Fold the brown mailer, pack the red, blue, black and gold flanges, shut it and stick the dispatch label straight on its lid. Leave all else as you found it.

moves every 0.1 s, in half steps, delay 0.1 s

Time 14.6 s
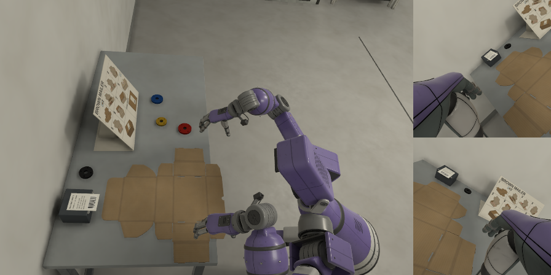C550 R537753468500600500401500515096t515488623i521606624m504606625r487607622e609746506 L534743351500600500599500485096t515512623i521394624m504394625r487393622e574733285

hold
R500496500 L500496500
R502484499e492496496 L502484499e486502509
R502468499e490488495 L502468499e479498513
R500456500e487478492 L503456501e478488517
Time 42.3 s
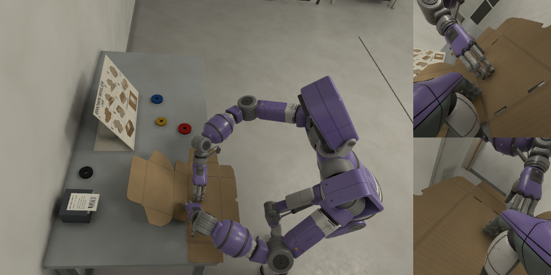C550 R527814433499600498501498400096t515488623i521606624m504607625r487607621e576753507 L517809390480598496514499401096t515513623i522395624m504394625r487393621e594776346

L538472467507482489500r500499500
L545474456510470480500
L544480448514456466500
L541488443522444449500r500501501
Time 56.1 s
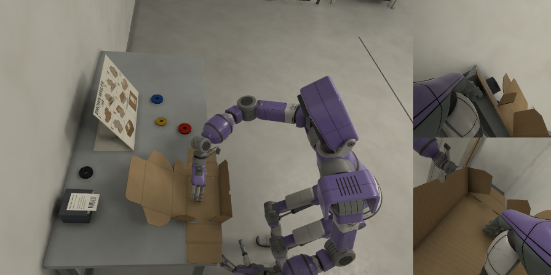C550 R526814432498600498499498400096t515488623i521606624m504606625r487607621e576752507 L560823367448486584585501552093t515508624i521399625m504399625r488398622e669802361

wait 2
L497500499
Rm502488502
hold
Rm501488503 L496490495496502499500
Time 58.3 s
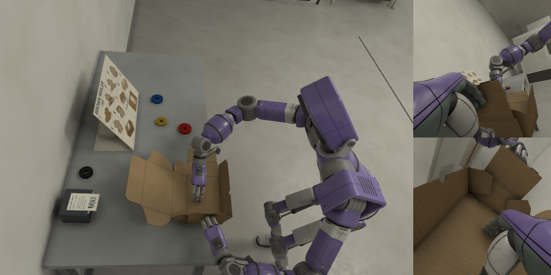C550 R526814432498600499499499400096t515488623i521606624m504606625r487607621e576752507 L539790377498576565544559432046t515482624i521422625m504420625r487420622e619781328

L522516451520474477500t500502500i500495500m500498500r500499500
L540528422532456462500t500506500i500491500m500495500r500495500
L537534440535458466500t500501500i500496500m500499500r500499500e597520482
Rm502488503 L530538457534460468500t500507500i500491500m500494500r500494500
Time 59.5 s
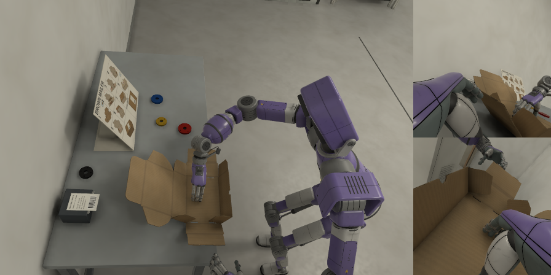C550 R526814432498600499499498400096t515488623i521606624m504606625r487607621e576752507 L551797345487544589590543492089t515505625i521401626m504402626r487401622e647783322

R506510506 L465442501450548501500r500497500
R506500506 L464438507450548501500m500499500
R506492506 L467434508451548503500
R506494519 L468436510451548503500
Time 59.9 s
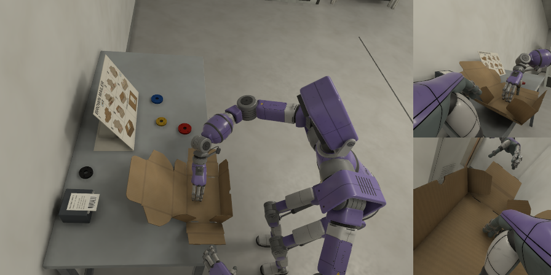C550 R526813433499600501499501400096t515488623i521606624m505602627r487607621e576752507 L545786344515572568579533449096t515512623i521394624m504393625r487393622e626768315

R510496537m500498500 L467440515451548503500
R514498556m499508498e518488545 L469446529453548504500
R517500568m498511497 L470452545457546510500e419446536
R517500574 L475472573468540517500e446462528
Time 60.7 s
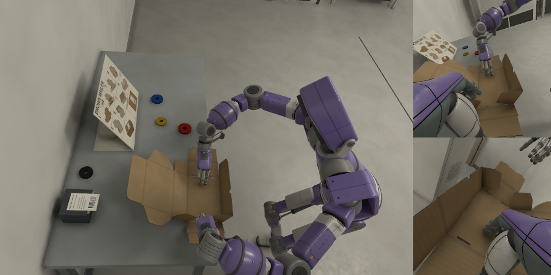C550 R532812455499600504499504400096t515488623i521606624m504606625r487607621e585748523 L534772365522597506530499405096t515512623i521394624m504393625r487393622e594752326

L486516622493526523500
L485532616494524521500
L483552606495520518500
L484580587498514513500
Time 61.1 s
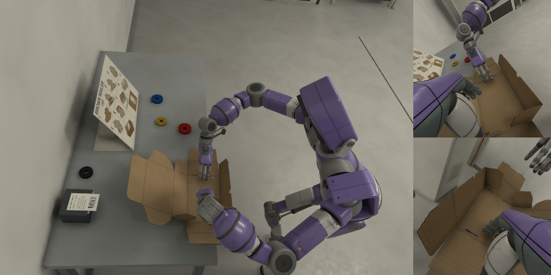C550 R533812460500600504499504400096t515488623i521606624m504607625r487607621e587748526 L530776391506600497512497401096t515512623i521394624m504393625r487393622e587756337

L482602562
L483612539
L488612529
L493600517
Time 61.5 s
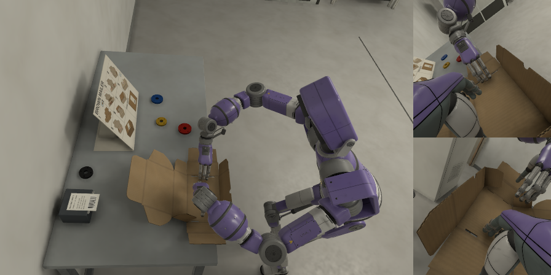C550 R533812460500600504499504400096t515488623i521606624m504607625r487607621e587748526 L527796406500600496506496400096t515512623i521394624m504393625r487393622e585764347

L496582508
L498560501
L500546500
L501532497
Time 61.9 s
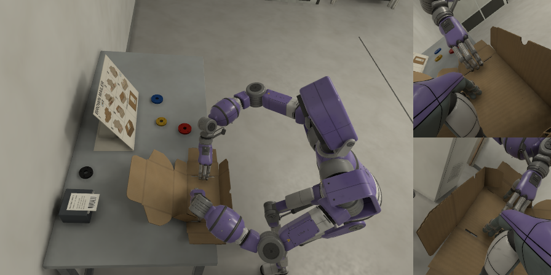C550 R533812460500600504499504400096t515488623i521606624m504607625r487607621e587748526 L525813409500600497506497400096t515512623i521394624m504393624r487393622e587771351

Lm499500502
hold
Lm499500503
hold
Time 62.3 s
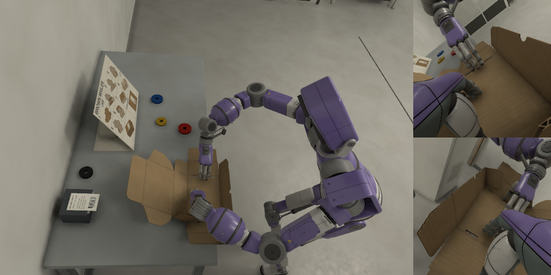C550 R533812460500600504499504400096t515488623i521606624m504607625r487607621e587748526 L525814409498600501506501400096t515512623i521394624m505394623r487393622e588772351

Lt501500500m498500503
R496502501
R494504502 Lm498499503
hold
Lm497499503
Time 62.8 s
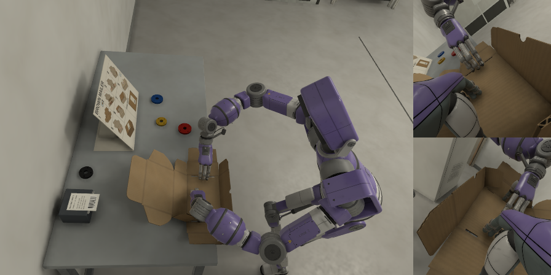C550 R533812460500600504500504400096t515488623i521606624m504607625r487607621e587748526 L525814409498600501506501400096t515512623i521394624m505394625r487393622e589772351

hold
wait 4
R486476517496526480500
R475450533492552461500 Lm497498501
R468440539491562452500
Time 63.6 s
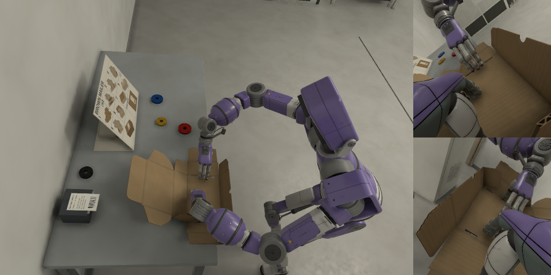C550 R533810462505600503493503400096t515488623i521606624m504607625r487607621e587748526 L525814409498600502506502400096t516512623i521394624m505394626r487393622e589772351

R468444539491562451500e494474500
R464448539491562451500 Lm496498501
R460460538491562451500
R461478529488560449500
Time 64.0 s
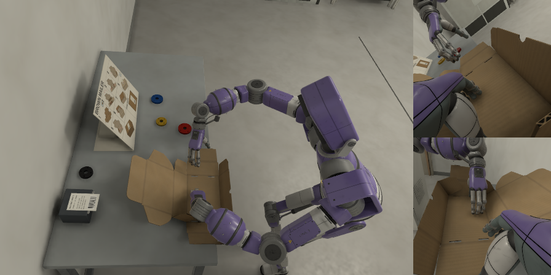C550 R527797469537592486450507414096t515488623i521606624m504607625r487607621e586743526 L525814409498600502506502400096t516512623i521394624m504394625r487393622e589772351

R463488522484558450500
R462498520482558451500
R461504521482558451500
R458508520482560451500
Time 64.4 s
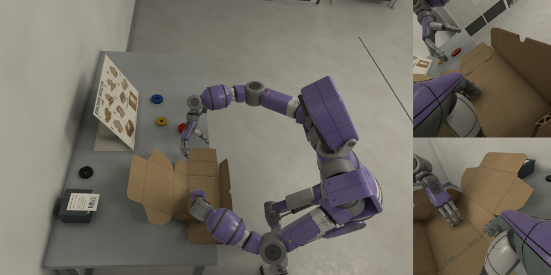C550 R521792473555571456423523440096t515488623i521606624m504607625r487607621e583744522 L525814409498600502506502400096t516512623i521394624m504394625r487393622e589772351

R457510518482560451500 Lm497498502
R459512517482558451500e495510485
R462514514480560450500e498508494
R465512509480560452500e509510510 Lm497497501
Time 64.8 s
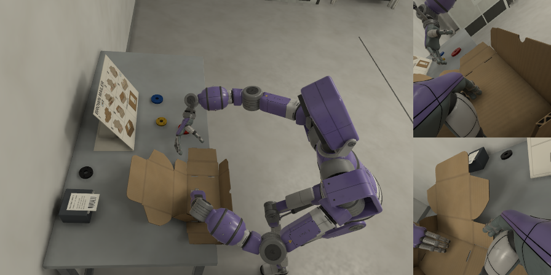C550 R512793476550543425417547471096t515488623i521606624m504607625r487607621e581747518 L525814409498600502506502400096t516512623i521394624m504394625r487393622e589772351

R470516499483558453500e519518519
R470522478488544464500e510522505
R469528455493528477500
R477530442496512489500
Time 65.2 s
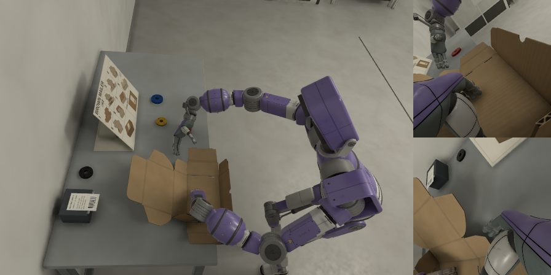C550 R505795474526519405429571495096t515488623i521606624m504607625r487607621e583751519 L525814409498600502506502400096t516512623i521394624m504394625r487393622e589772351

R491526444499502498500
R514506470505488515500
R534488495508476533500 Lt499500500
R543486511512470544500
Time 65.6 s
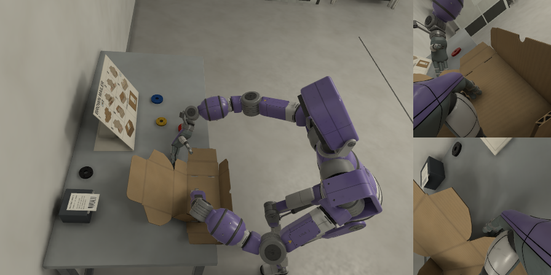C550 R503799464523517404432573497096t515488623i521606624m504607625r487607621e582753517 L525814408498600502506502400096t516512623i521394624m504393625r487393622e589772351

R548496512515464548500i500499500 Lm496497502
R547502510515462548500e533494538
R547502510516460550500i500498501e532492536
R541508510517458547500e522494524
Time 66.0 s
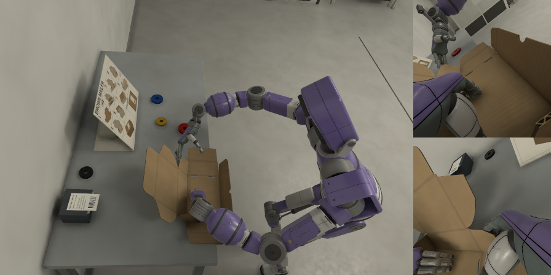C550 R515797466537539415412545483096t515488623i521607624m504607625r487607621e590752527 L525814409498600502506502400096t515512623i521394624m504394625r487393622e589772351

R531512511520456542500 Lm496497501
R529516512523454541500i500497501
R528516510525454540500i500497501
R523510505525458538500
